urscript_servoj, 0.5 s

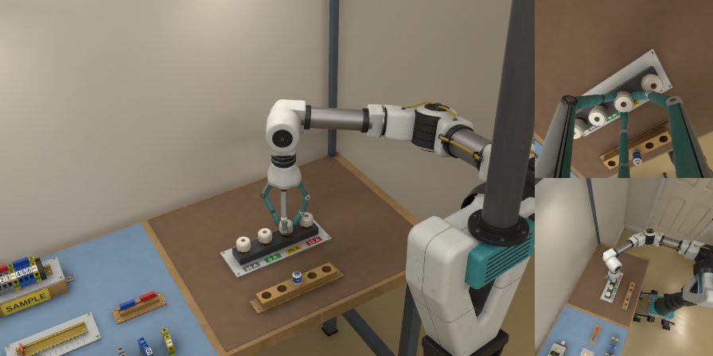R joints 80 21 -77 77 -105 95 32, 585 -6 61, 0 0 -100, -93 -37 0, 30, tips 0 -22 198, 19 10 199, -18 11 199. Torso joints 325. Base. Camera -414 663 1090, 69 -43 -59, -56 -83 -5
servoj([1.3898, 0.3693, -1.3408, 1.3438, -1.8242, 1.6522, 0.5595])
rq_move(212)
set_thumb([0.000, -0.022, 0.198])
set_index([0.019, 0.010, 0.199])
set_middle([-0.018, 0.011, 0.199])
set_torso([0.325])
set_base([0.000, 0.000, 0.0000])

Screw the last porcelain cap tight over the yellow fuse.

servoj([1.3400, 0.3590, -1.2580, 1.3484, -1.8876, 1.7054, 1.8010])
rq_move(233)
set_thumb([0.000, -0.004, 0.193])
set_index([-0.006, -0.002, 0.190])
set_middle([0.006, -0.004, 0.190])
set_base([0.000, 0.000, 0.0001])
